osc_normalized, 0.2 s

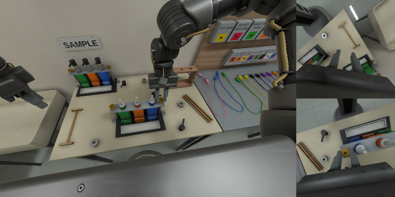R 375 -109 946, -28 1 -96, 3 100 0, 24. L 364 327 1037, 0 0 -100, 76 65 0, 33. Base. Camera 122 -11 1316, 58 -9 -81, -15 -99 0

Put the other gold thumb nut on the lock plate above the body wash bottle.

[0.000, 0.000, 0.000, 0.000, 0.000, 0.000, 0.61, 0.000, 0.000, 0.000, 0.000, 0.000, 0.000, 0.40, 0.000, 0.000, 0.000]
